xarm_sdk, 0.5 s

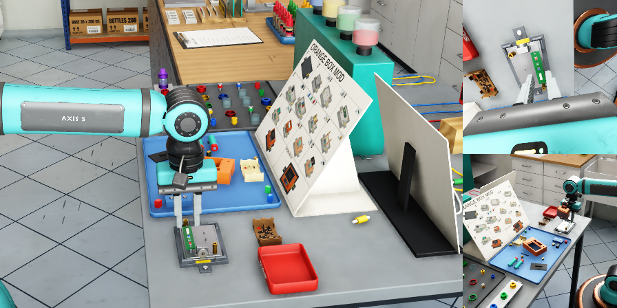R 410 19 63, 0 -1 -100, -100 -5 0, 23. Camera 354 -1066 756, 11 89 -45, 99 -12 1
arm.set_servo_cartesian([409.8, 19.1, 62.7, 179.9, -0.5, -87.3])
arm.set_gripper_position(180)

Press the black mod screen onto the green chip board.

arm.set_servo_cartesian([392.3, 123.8, 78.1, 179.9, 2.7, -83.2])
arm.set_gripper_position(152)
